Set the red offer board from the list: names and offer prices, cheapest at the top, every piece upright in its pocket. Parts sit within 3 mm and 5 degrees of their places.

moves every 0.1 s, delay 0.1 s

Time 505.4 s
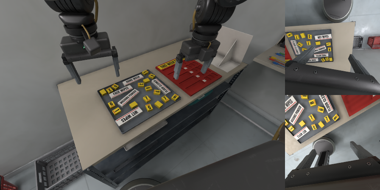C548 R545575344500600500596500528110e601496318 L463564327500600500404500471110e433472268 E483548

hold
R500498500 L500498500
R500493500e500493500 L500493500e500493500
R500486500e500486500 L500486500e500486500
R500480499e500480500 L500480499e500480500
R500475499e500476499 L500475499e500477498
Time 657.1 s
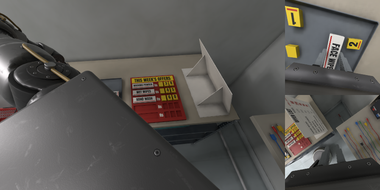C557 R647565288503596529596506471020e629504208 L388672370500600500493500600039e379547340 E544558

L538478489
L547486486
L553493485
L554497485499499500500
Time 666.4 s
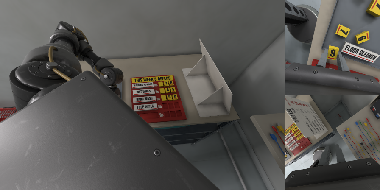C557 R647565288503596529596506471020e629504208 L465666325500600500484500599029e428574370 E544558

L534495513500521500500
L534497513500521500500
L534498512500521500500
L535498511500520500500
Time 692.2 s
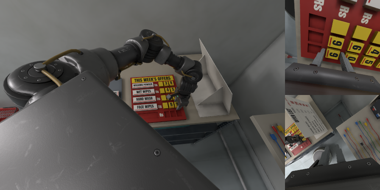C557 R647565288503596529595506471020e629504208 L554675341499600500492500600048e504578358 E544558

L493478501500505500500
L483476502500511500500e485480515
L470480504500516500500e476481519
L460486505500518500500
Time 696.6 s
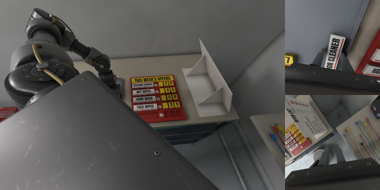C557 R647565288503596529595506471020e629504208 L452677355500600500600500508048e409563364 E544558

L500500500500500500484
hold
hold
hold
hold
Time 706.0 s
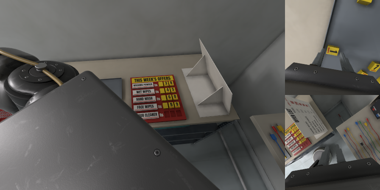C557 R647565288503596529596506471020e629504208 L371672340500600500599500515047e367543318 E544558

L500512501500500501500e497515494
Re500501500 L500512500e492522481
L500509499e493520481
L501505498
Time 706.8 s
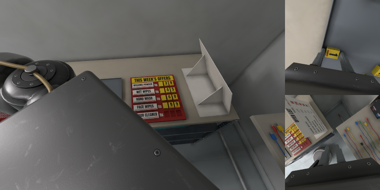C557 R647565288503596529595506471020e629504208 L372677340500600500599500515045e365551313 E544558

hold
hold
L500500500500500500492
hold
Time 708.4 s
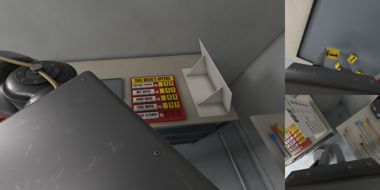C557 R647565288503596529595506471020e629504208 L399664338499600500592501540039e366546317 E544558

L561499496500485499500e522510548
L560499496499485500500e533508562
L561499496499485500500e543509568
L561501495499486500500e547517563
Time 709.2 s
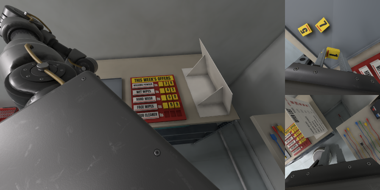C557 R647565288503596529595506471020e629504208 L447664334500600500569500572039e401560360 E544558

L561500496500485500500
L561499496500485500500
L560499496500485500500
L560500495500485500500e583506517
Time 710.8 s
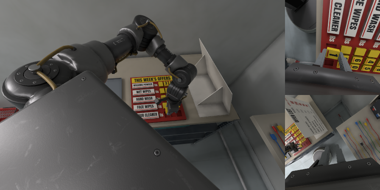C557 R647565288503596529595506471020e629504208 L541666327499600499497501600039e501570363 E544558

L518517499501495499500
L507515500501497499500
L501510500
L500505500
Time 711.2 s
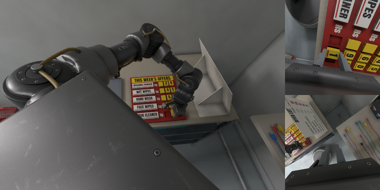C557 R647565288503596529596506471020e629504208 L546672326500600500492500600039e504574359 E544558

L499502500
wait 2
L500500500
L500501500
L500503500500499501500
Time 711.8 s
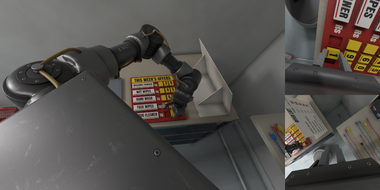C557 R647565288503596529595506471020e629504208 L546672326500600500492500600039e504574359 E544558

L499504500
L499505500
L500505500
L500505500
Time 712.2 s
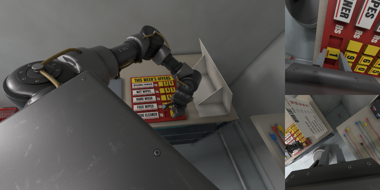C557 R647565288503596529595506471020e629504208 L546674326500600500491500600039e504576359 E544558

L500505500
hold
hold
L499501500500500500510
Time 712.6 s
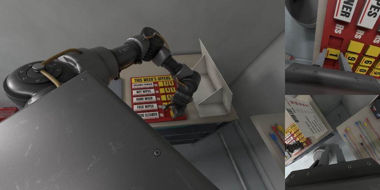C557 R647565288503596529596506471020e629504208 L546675326500600500491500600039e504576359 E544558

L499501500500500500508
hold
L500500500
L500498500
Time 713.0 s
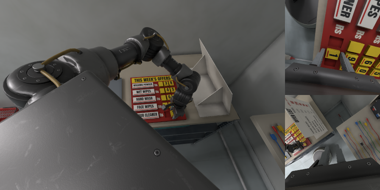C557 R647565288503596529595506471020e629504208 L546675326500600500491500600049e504577359 E544558

L499490500
L497481501e499484506
L486476505
L472476509500499500500
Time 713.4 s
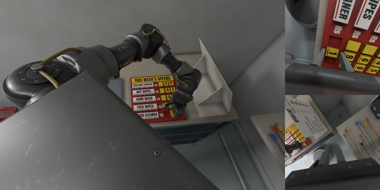C557 R647565288503596529596506471020e629504208 L543669327500600500491500600047e502572361 E544558

L458482514
L450489517500499500500
L446495518500499500500
L446498517e449494518
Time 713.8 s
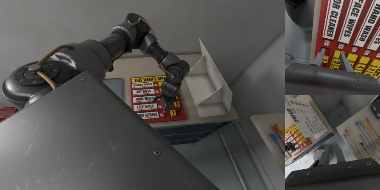C557 R647565288503596529596506471020e629504208 L526664333500600501490499599047e486568370 E544558

L446499517
L446499517500499500500
L445500517
L445501518
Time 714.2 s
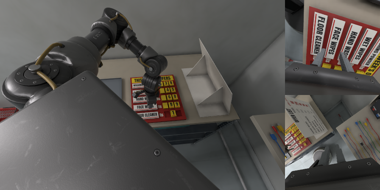C557 R647565288503596529595506471020e629504208 L501664341500600500489500599047e462566375 E544558

L446501518499499501500
L446500518e437492496
L446500517500499500500e435489492
L446500517500499500500
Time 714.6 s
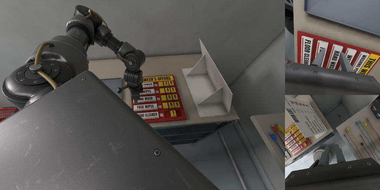C557 R647565288503596529596506471020e629504208 L479664349500600500487500599047e437563374 E544558

L445500517
L445500517500499500500
L445500518
L446500518500499500500
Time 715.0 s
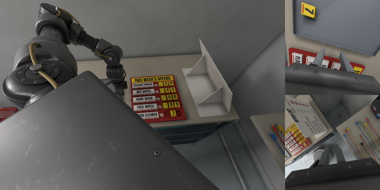C557 R647565288503596529596506471020e629504208 L461664355500600500486500599047e411559366 E544558

L446499518500498500500
L446499517
L446500517
L446500518
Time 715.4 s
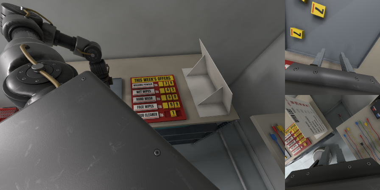C557 R647565288503596529596506471020e629504208 L439664362500600499485501599047e393554354 E544558

L446500518501499500500
L446500518e475491473
L446500517500499500500e480493476
L447499517500499500500e484496479
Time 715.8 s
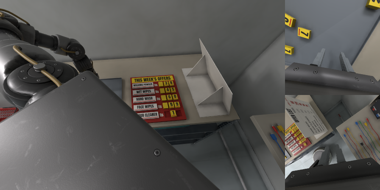C557 R647565288503596529595506471020e629504208 L418664370500600500484500599047e382550344 E544558

L445500518e487496483
L446500518500499500500e491497488
L446501517500499501500e495498493
L447502517
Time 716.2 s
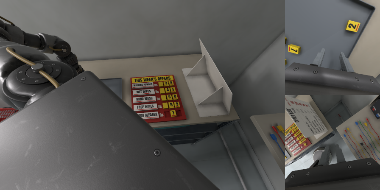C557 R647565288503596529596506471020e629504208 L396664377500600499483501598047e378549339 E544558

L451506516501499501500
L459508513
L470512510500499500500
L480514507
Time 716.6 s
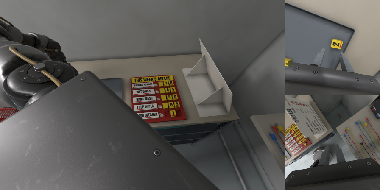C557 R647565288503596529596506471020e629504208 L379667382500600499481501598047e380550341 E544558

L490513504
L496509501
hold
hold
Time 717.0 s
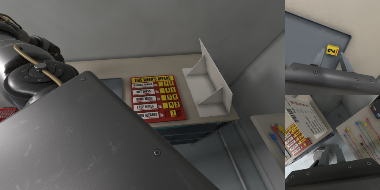C557 R647565288503596529595506471020e629504208 L376671383500600499481501598047e383552344 E544558

hold
hold
hold
L500505500
L500510500
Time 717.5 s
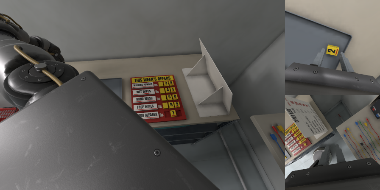C557 R647565288503596529596506471020e629504208 L376672383500600500481500598047e383552345 E544558

L500513499
L501512500
L500508500
L500505500
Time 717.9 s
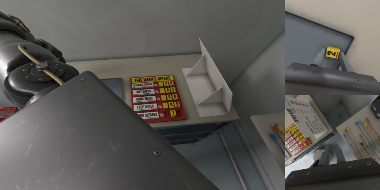C557 R647565288503596529596506471020e629504208 L376676383500600499481501598047e386554348 E544558

hold
hold
hold
L501499500500500500485
hold
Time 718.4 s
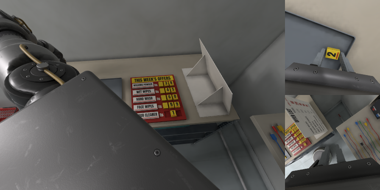C557 R647565288503596529595506471020e629504208 L376677383500600499481501598047e387555348 E544558

L500500500
hold
hold
hold
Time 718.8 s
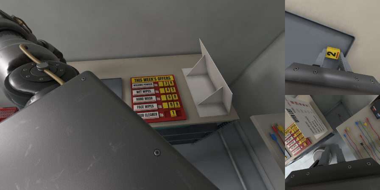C557 R647565288503596529596506471020e629504208 L376677383500600499481501598039e387555348 E544558

L500500500500500500492
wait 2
L500490499
L501480499500501500500
L506475497500506500500
L514477495500512500500
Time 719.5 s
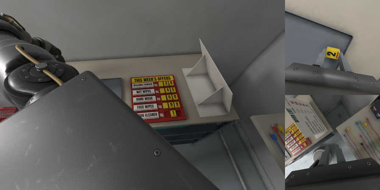C557 R647565288503596529596506471020e629504208 L377671383500600500484500599039e382551343 E544558

L524481492500517500500
L531487490500520500500
L535492488500521500500
L536495487500521500500
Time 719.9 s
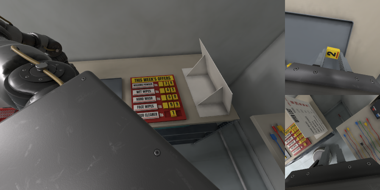C557 R647565288503596529595506471020e629504208 L388665379500600500510500600039e379548339 E544558

L536496487499520500500
L536498487500520500500
L537499487500520500500
L536500487500520500500
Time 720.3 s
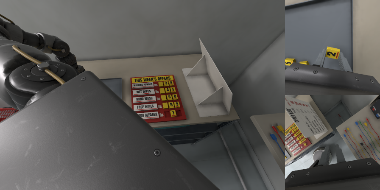C557 R647565288503596529595506471020e629504208 L404664373499600500540500592039e379548340 E544558

L537500488499521499500
L536500488499521499500
L536500487500520500500
L536500487500520500500
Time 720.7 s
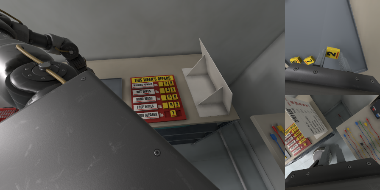C557 R647565288503596529596506471020e629504208 L419664368500600500565500576039e383549344 E544558

L536500487500520500500
L536500488500520500500
L536500487500520500500
L536500487500520500500
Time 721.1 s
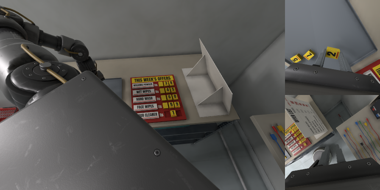C557 R647565288503596529595506471020e629504208 L431664363499600500581500558039e388552350 E544558

L537500487500521500500
L537500487499521500500
L536500487499520500500
L536499488500520499500
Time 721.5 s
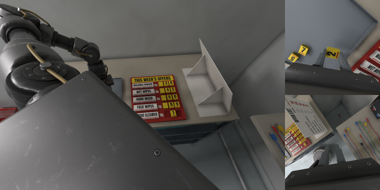C557 R647565288503596529595506471020e629504208 L446664358499600500594501533039e397557357 E544558

L536499487500520500500
L536500487500520500500e534512520
L536500488500520500500e536510520
L537500488500521500500
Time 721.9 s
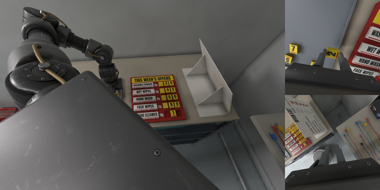C557 R647565288503596529595506471020e629504208 L460664353500600500600500505039e410562365 E544558

L536500487500520500500
L536500487500520500500
L536500487500520500500
L536500487500521500500e546506514
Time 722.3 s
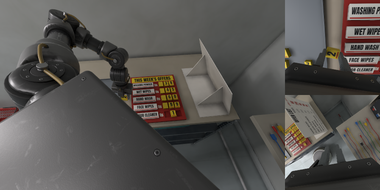C557 R647565288503596529595506471020e629504208 L475664348500600500597500477039e426566371 E544558

L536500487500521500500e548504512
L536499488500520500500e547504509
L536499487500520500500e546505506
L536500487500520500500
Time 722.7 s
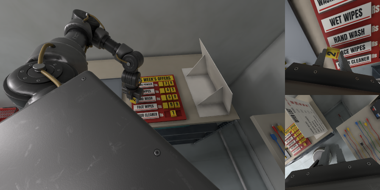C557 R647565288503596529595506471020e629504208 L489664343500600500587500451039e445568375 E544558

L536500487500520500500
L537500487500520500500
L536499487500520500500
L537500487500521499500
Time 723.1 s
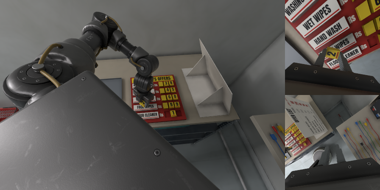C557 R647565288503596529595506471020e629504208 L503664337500600500570500428039e463570375 E544558

L536500487500521499500
L536500487500520500500
L536500488500520500500
L536501488500520500500e540498490
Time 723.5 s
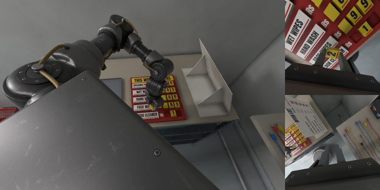C557 R647565288503596529595506471020e629504208 L518664332500600500547500412039e479572371 E544558

L536502487500520499500
L535503487500520500500
L532506489500519500500
L526509491500516500500
